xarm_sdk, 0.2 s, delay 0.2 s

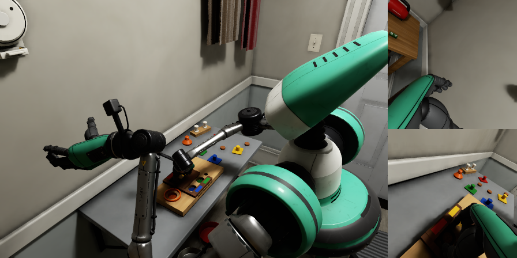R 534 12 47, 24 11 -96, 43 -90 1, 20, tips 15 23 124, 15 72 125, 6 45 67, -10 41 59, -22 40 53. L 493 396 456, 99 -14 -4, -12 -93 35, 96, tips 15 12 123, 21 -106 124, 4 -106 125, -13 -107 122, -28 -104 102. Base. Camera -78 595 771, 57 -65 -50, -76 -65 -1
right.set_servo_cartesian([533.8, 12.2, 46.9, 179.6, -15.5, 25.5])
right.set_gripper_position(181)
right.move_thumb(15.1, 22.8, 124.0)
right.move_index(15.1, 71.8, 125.5)
right.move_middle(6.4, 44.5, 66.9)
right.move_ring(-9.6, 41.5, 58.8)
right.move_little(-22.0, 40.4, 53.3)
left.set_servo_cartesian([492.9, 396.0, 455.8, 96.2, -69.5, 76.0])
left.set_gripper_position(850)
left.move_thumb(15.0, 12.0, 123.1)
left.move_index(21.1, -105.6, 124.2)
left.move_middle(4.0, -106.2, 125.3)
left.move_ring(-12.6, -106.9, 121.5)
left.move_little(-28.1, -104.4, 102.2)
base.move(0.0, 0.0, 0.0)

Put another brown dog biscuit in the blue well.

right.set_servo_cartesian([552.6, 48.4, 71.2, 180.0, -17.1, 36.1])
right.set_gripper_position(225)
right.move_thumb(15.0, 18.9, 124.1)
right.move_index(15.1, 73.5, 125.1)
right.move_middle(6.4, 43.5, 73.3)
right.move_ring(-9.5, 39.5, 62.6)
right.move_little(-21.1, 38.4, 57.3)
left.set_servo_cartesian([492.7, 396.3, 455.9, 96.0, -69.6, 76.2])
base.move(0.0, 0.1, 0.0)
